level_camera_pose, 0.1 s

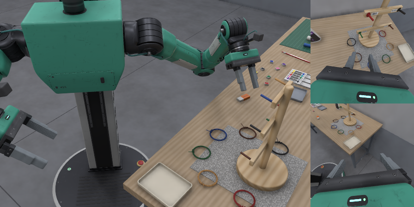R -256 500 477, 79 62 -3, 13 -21 -97, 110. L 323 564 825, 23 73 -65, -93 -2 -36, 40. Camera 1611, 0 61 79, 100 0 0
R436625369579562497513479403110 L581641456523573435407498464040

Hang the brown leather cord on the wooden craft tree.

R436625369579562497512479403110 L585650463529574440411499455029
